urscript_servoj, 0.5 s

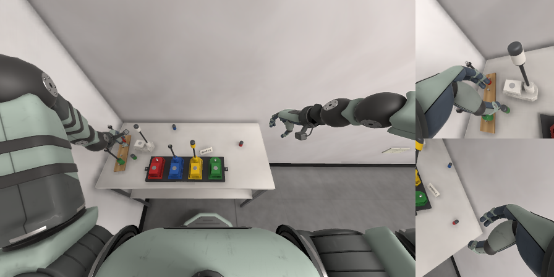R joints 169 48 6 126 23 -7 -53, 450 -271 1131, 0 0 -100, 91 42 0, 43, tips 13 11 104, 20 67 106, 6 67 105, -8 34 55. L joints 128 15 -27 112 -13 24 22, 494 411 982, 16 -18 -97, -75 -66 0, 41, tips 12 -12 105, 20 -66 105, 5 -66 106, -8 -34 55. Torso joints 834. Base. Head 0 56. Camera 124 0 1555, 56 0 -83, 0 -100 0
servoj([2.9426, 0.8366, 0.0998, 2.2034, 0.4099, -0.1252, -0.9309]) # right
rq_move(118) # right
set_thumb([0.013, 0.011, 0.104]) # right
set_index([0.020, 0.067, 0.106]) # right
set_middle([0.006, 0.067, 0.105]) # right
set_ring([-0.008, 0.034, 0.055]) # right
servoj([2.2427, 0.2588, -0.4643, 1.9558, -0.2263, 0.4113, 0.3776]) # left
rq_move(125) # left
set_thumb([0.012, -0.012, 0.105]) # left
set_index([0.020, -0.066, 0.105]) # left
set_middle([0.005, -0.066, 0.106]) # left
set_ring([-0.008, -0.034, 0.055]) # left
set_torso([0.834])
set_base([0.000, 0.000, 0.0000])
set_head([-0.0016, 0.9775])

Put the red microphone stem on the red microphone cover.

servoj([2.9419, 0.8374, 0.0996, 2.2049, 0.4094, -0.1229, -0.9312]) # right
rq_move(117) # right
set_ring([-0.008, 0.034, 0.056]) # right
servoj([2.0342, 0.1901, -0.4272, 1.2964, 0.2002, -0.3152, 0.8552]) # left
rq_move(124) # left
set_thumb([0.012, -0.013, 0.105]) # left
set_index([0.020, -0.066, 0.106]) # left
set_base([0.000, 0.000, -0.0002])
